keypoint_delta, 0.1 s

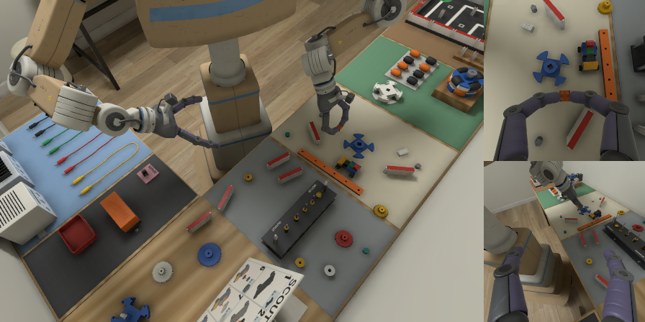R -144 626 506, 75 55 36, 33 16 -93, 126, tips 0 -74 146, 0 74 147. L 244 794 585, 37 86 -34, -68 0 -73, 11, tips 0 15 130, 0 -13 130. Base. Camera 865, -7 85 52, 100 8 0

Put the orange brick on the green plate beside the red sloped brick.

R500500500500500500500500500 L507502469508499508492499491t500496498i500506497 B500500500
